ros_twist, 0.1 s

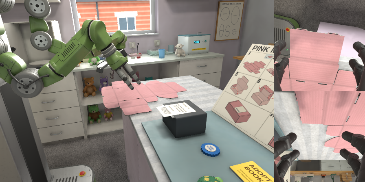R 509 -134 987, 51 9 -86, -18 98 0, 80, tips 18 -48 147, 18 48 146, -18 48 147, -18 -48 147. L 485 304 897, -4 -3 -100, 98 20 -4, 119, tips 18 68 147, 18 -67 147, -18 -68 147, -18 67 147. Base. Camera 441 -850 1208, 12 93 -35, 99 -14 -5

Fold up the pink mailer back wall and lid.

right_twist: {linear: {x: -0.101, y: 0.182, z: -0.096}, angular: {x: 0.04, y: -0.24, z: -0.13}}
right_gripper: {position: 0.080}
right_thumb: {thumb_x: 0.000, thumb_y: 0.000, thumb_z: 0.000}
right_index: {index_x: 0.000, index_y: 0.000, index_z: 0.000}
right_middle: {middle_x: 0.000, middle_y: 0.000, middle_z: 0.000}
right_ring: {ring_x: 0.000, ring_y: 0.000, ring_z: 0.000}
left_twist: {linear: {x: 0.125, y: 0.018, z: 0.031}, angular: {x: -0.29, y: 0.52, z: 1.18}}
left_gripper: {position: 0.102}
left_thumb: {thumb_x: 0.000, thumb_y: -0.023, thumb_z: 0.001}
left_index: {index_x: 0.000, index_y: 0.038, index_z: 0.001}
left_middle: {middle_x: 0.000, middle_y: 0.034, middle_z: 0.001}
left_ring: {ring_x: 0.000, ring_y: -0.034, ring_z: 0.001}
cmd_vel: {linear: {x: 0.000, y: 0.000}, angular: {z: 0.00}}
